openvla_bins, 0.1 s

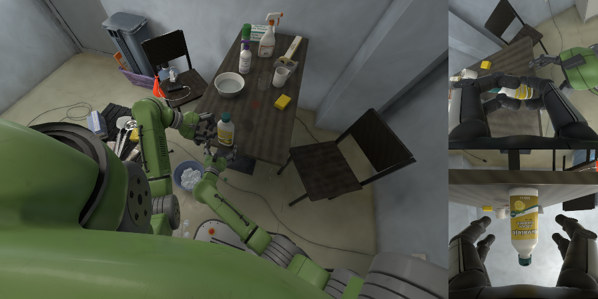R -12 -10 801, 23 -63 74, -97 -21 12, 108, tips 18 -62 147, 18 62 147, -18 62 147, -18 -62 147. L -37 -64 686, 78 21 59, -34 94 10, 0, tips 0 0 147, 18 -11 108, -18 -11 108, -18 11 109. Camera 794, 0 -48 -88

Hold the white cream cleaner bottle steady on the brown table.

128 128 128 128 128 128 219 128 128 128 128 128 128 128 128 128 128 128 128 128 128 128 128 128 128 0 128 128 128 128 128 128 128 128 128 128 128 128
